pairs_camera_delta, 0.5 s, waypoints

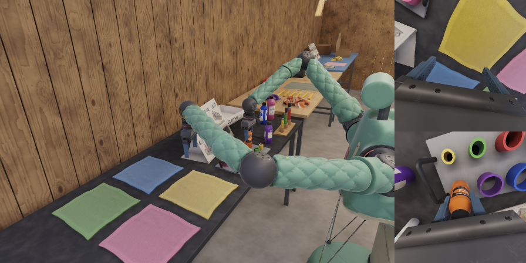R 320 34 1647, 5 92 39, -60 34 -73, 41. L -30 90 1299, 5 92 39, -31 39 -87, 110. Base. Camera 774, -5 -92 -39

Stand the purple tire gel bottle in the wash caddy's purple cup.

R: position x=+0 y=+0 z=+0 rotation rx=+0.0 ry=-0.1 rz=-0.2 grip=+21 | L: position x=+0 y=+0 z=+0
